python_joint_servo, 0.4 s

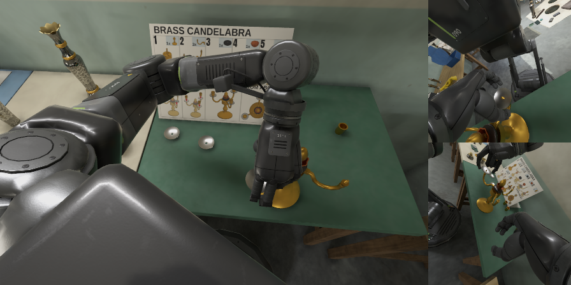R joints 106 79 -105 120 117 -60 -45, 353 -258 222, 0 0 -100, 21 98 0, 34, tips 14 23 124, 24 71 125, 7 71 125, -10 40 66, -21 39 59. L joints 63 31 -61 121 110 -98 -60, 247 67 200, -1 2 -100, 87 49 0, 62, tips 15 -8 124, 24 -85 126, 7 -85 125, -10 -41 63, -22 -40 58. Torso joints 293. Base. Head 35 57. Camera 68 39 609, 41 32 -85, 58 -82 -2
right.servo_j([1.858, 1.386, -1.824, 2.088, 2.048, -1.046, -0.789])
right.gripper.move(0.034)
right.move_thumb(0.014, 0.023, 0.124)
right.move_index(0.024, 0.071, 0.125)
right.move_middle(0.007, 0.071, 0.125)
right.move_ring(-0.010, 0.040, 0.066)
right.move_little(-0.021, 0.039, 0.059)
left.servo_j([1.104, 0.535, -1.057, 2.105, 1.916, -1.718, -1.050])
left.gripper.move(0.062)
left.move_thumb(0.015, -0.008, 0.124)
left.move_index(0.024, -0.085, 0.126)
left.move_middle(0.007, -0.085, 0.125)
left.move_ring(-0.010, -0.041, 0.063)
left.move_little(-0.022, -0.040, 0.058)
torso.move(0.293)
base.move(0.000, 0.000, 0.000)
head.move(0.616, 0.988)

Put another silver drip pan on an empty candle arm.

right.servo_j([1.858, 1.384, -1.824, 2.089, 2.047, -1.045, -0.787])
right.move_thumb(0.015, 0.023, 0.124)
right.move_index(0.023, 0.072, 0.125)
left.servo_j([1.121, 0.610, -0.999, 2.105, 1.979, -1.755, -1.085])
left.gripper.move(0.064)
left.move_thumb(0.015, -0.007, 0.124)
left.move_index(0.023, -0.086, 0.126)
left.move_middle(0.007, -0.086, 0.125)
left.move_ring(-0.010, -0.041, 0.066)
left.move_little(-0.021, -0.039, 0.059)
